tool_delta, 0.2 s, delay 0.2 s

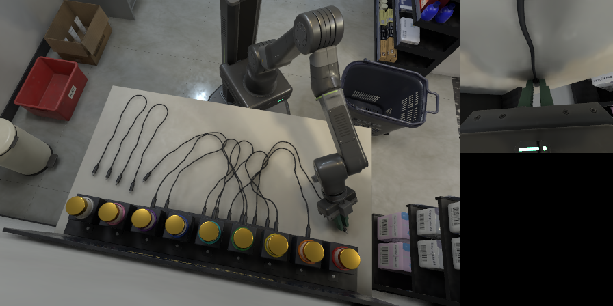R 365 865 80, 37 71 -60, 85 0 53, 11. Base. Camera 882, 1 94 35, 100 -1 0

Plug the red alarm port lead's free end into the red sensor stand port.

R494501493502500502489 B500500500
